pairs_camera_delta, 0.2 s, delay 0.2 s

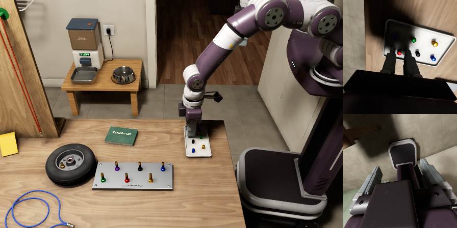R 280 -304 1147, -2 76 65, 15 -64 75, 94. L 69 57 1044, -2 76 65, 8 65 -75, 22. Base. Camera 747, 2 -76 -65

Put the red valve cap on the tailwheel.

R: position x=+0 y=+0 z=+0 | L: position x=+0 y=+3 z=+2 rotation rx=+0.0 ry=-0.1 rz=+0.0 | base forward=+0 left=+0 turn_left=+0.0
